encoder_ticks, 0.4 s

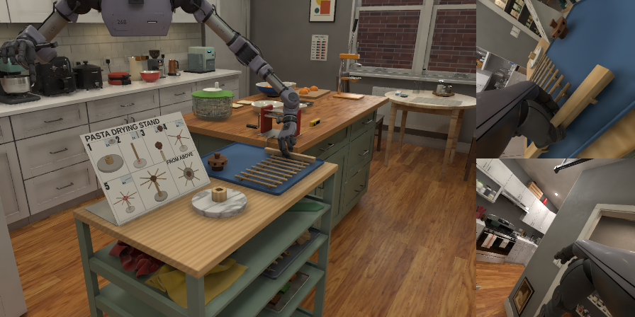R joints -22 48 135 -7 -40 60, 470 -346 450, 62 9 -78, 79 -9 61, 96, tips 15 -12 123, 26 105 124, 5 106 125, -16 106 122, -40 102 103. L joints -12 48 49 117 -45 -128, 265 618 30, 25 24 -94, -68 74 0, 19, tips 15 -29 125, 22 -63 126, 5 -63 126, -11 -40 66, -27 -38 60. Torso joints 759. Base. Camera 1795 48 592, -92 20 -34, 21 98 0
1799,2592,3585,1970,1598,2731,96,15,-12,123,26,105,124,5,106,125,-16,106,122,-40,102,103,1914,2595,2607,3384,1539,597,19,15,-29,125,22,-63,126,5,-63,126,-11,-40,66,-27,-38,60,759,0,0,2048

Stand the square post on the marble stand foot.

1800,2588,3586,1972,1597,2726,96,15,-12,123,26,105,124,5,106,125,-16,106,122,-40,102,103,1876,2618,2661,3398,1561,628,2,17,-51,117,21,-50,122,5,-53,121,-11,-40,61,-27,-38,56,759,0,0,2048
